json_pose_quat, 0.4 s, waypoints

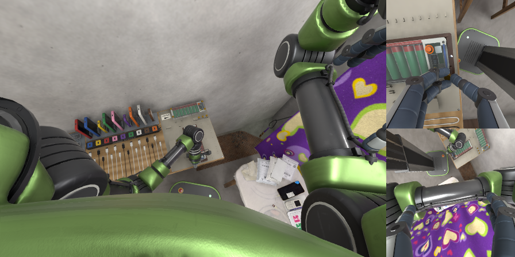R 271 -206 1622, 0 0 -100, 100 0 0, 126, tips 0 -75 146, 12 74 147, -12 74 147. L 297 36 902, -1 -2 -100, -97 -25 2, 0, tips 0 8 144, 12 -10 146, -12 -5 146. Base. Head 10 66. Camera 93 11 1814, 40 7 -91, 17 -99 0
{"right": {"position": [0.271, -0.206, 1.622], "rotation": [0.001, -0.707, -0.707, 0.001], "gripper": 0.126, "thumb": [0.000, -0.075, 0.146], "index": [0.012, 0.074, 0.147], "middle": [-0.012, 0.074, 0.147]}, "left": {"position": [0.297, 0.036, 0.902], "rotation": [0.011, 0.789, -0.614, -0.001], "gripper": 0.000, "thumb": [0.000, 0.008, 0.144], "index": [0.012, -0.010, 0.146], "middle": [-0.012, -0.005, 0.146]}, "base": [0.000, 0.000, 0.000], "head": [0.170, 1.149]}

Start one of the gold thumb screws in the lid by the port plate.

{"left": {"rotation": [0.007, 0.790, -0.613, -0.002], "gripper": 0.012, "thumb": [0.000, 0.015, 0.145], "index": [0.012, -0.014, 0.147], "middle": [-0.012, -0.015, 0.147]}, "head": [0.168, 1.147]}
